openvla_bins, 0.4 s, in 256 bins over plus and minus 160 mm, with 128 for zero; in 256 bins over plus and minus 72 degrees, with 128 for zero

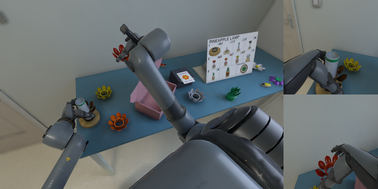R -75 -185 555, -67 25 70, 26 -80 54, 96, tips 19 -7 123, 30 113 119, 6 110 122, -19 114 117. L -281 75 643, 36 4 93, 79 53 -32, 96, tips 20 9 123, 30 -115 119, 6 -111 121, -19 -115 116. Base. Head -35 50. Camera 641, 0 -64 -77

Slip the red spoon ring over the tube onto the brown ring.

128 128 128 128 128 128 232 128 128 128 128 128 128 128 128 128 128 128 128 128 142 145 128 128 128 242 128 128 128 128 128 128 128 128 128 128 128 128 128 128 128 128 128
